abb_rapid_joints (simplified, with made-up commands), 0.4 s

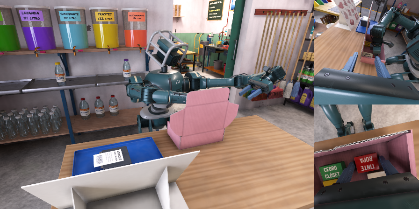R joints 103 -2 -100 71 121 -89 69, 409 83 875, -27 2 -96, -2 100 2, 74. L joints 102 58 -75 68 145 -93 -63, 505 272 1097, 3 -87 -49, -100 -3 -1, 50. Torso joints 254. Base. Camera 1210 -424 1429, -87 27 -40, 30 95 0
T_ROB_R: MoveAbsJ [103.0,-2.2,-99.5,70.8,120.9,-89.3,69.2], v10, fine, tool0;
T_ROB_R: g_MoveTo 73.9;
T_ROB_L: MoveAbsJ [101.5,57.6,-74.7,67.5,144.7,-92.7,-62.6], v10, fine, tool0;
T_ROB_L: g_MoveTo 49.9;
Set_torso [254.5];
Set_base [0.0,0.0,0.0];

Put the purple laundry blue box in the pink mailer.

T_ROB_R: MoveAbsJ [112.5,-0.1,-96.8,75.1,120.2,-91.1,72.6], v200, fine, tool0;
T_ROB_R: g_MoveTo 51.9;
T_ROB_L: MoveAbsJ [101.6,57.4,-74.7,67.4,144.7,-92.8,-62.6], v10, fine, tool0;
Set_torso [253.6];
Set_base [0.2,0.0,0.0];
